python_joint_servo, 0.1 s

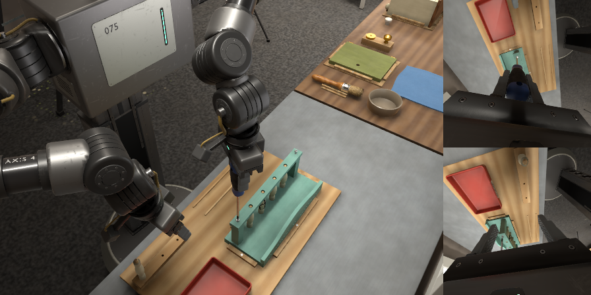R joints 104 44 -106 119 -63 13 69, 459 -210 205, -4 31 -95, -99 -13 0, 84. L joints 124 -15 -126 77 -51 42 -107, 525 -65 286, 0 0 -100, -92 40 0, 32. Torso joints 817. Base. Camera 860 -433 925, -49 47 -74, 71 71 -2
right.servo_j([1.818, 0.772, -1.853, 2.073, -1.096, 0.223, 1.205])
right.gripper.move(0.084)
left.servo_j([2.171, -0.267, -2.191, 1.349, -0.893, 0.725, -1.860])
left.gripper.move(0.032)
torso.move(0.817)
base.move(0.000, 0.000, 0.000)

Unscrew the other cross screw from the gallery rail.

left.servo_j([2.164, -0.266, -2.191, 1.354, -0.891, 0.715, -1.855])
left.gripper.move(0.000)
